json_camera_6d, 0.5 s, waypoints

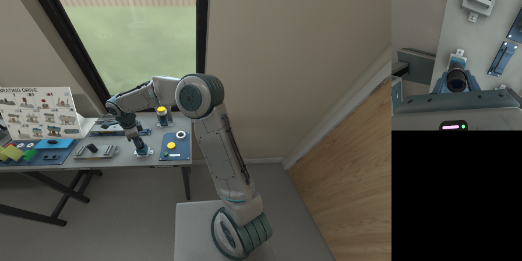R -291 56 661, 0 68 73, -40 -67 62, 42. Base. Camera 1419, 0 -69 -73
{"arm": {"position": [-0.291, 0.056, 0.661], "rotation": [-0.916, 0.294, -0.273, -0.401, -0.670, 0.625], "gripper": 0.042}, "base": [0.000, 0.000, 0.000]}

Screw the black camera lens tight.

{"arm": {"position": [-0.292, 0.054, 0.657], "rotation": [-0.989, -0.114, 0.091, 0.145, -0.728, 0.670], "gripper": 0.054}, "base": [0.000, 0.000, 0.000]}
